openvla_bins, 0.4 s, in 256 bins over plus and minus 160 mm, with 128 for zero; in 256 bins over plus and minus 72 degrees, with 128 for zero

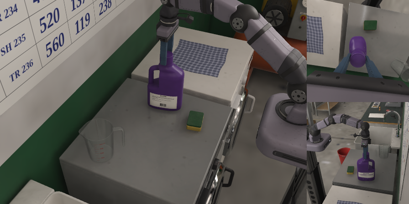R 56 -188 1408, -2 75 67, -39 61 -69, 57. Camera 1053, 1 -75 -66

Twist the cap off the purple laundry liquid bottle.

128 128 128 128 124 125 93
